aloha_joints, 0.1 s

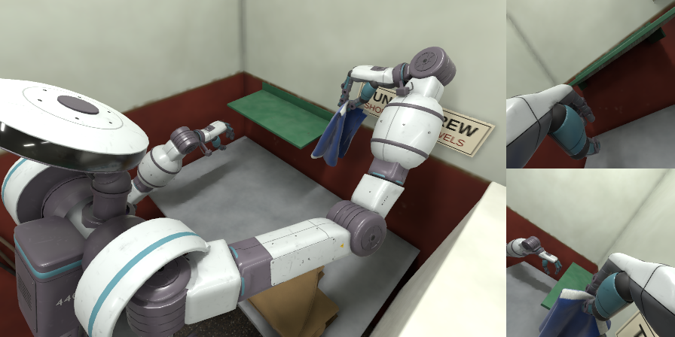R joints 101 27 -17 69 95 -103 -40, 812 -208 542, 6 38 -92, 14 91 39, 1, tips 23 40 154, 32 63 155, 6 60 154. L joints 41 30 -11 135 3 -78 32, 693 244 240, 54 5 -84, -84 -8 -54, 38, tips 21 -29 154, 30 -87 155, 6 -87 154. Torso joints 459. Base. Camera 15 -472 952, 58 47 -67, 64 -77 0
[0.715, 0.526, -0.196, 2.353, 0.059, -1.369, 0.559, 0.32, 0.021, -0.029, 0.154, 0.030, -0.087, 0.155, 0.006, -0.087, 0.154, 1.764, 0.472, -0.302, 1.205, 1.666, -1.798, -0.705, 0.01, 0.023, 0.040, 0.154, 0.032, 0.063, 0.155, 0.006, 0.060, 0.154, 0.459, 0.000, 0.000, 0.000]

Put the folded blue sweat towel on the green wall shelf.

[0.715, 0.525, -0.196, 2.353, 0.059, -1.369, 0.559, 0.32, 0.021, -0.029, 0.154, 0.030, -0.086, 0.155, 0.006, -0.087, 0.154, 1.723, 0.475, -0.308, 1.228, 1.658, -1.794, -0.721, 0.00, 0.024, 0.071, 0.143, 0.028, 0.043, 0.147, 0.006, 0.052, 0.150, 0.459, 0.000, 0.000, 0.000]
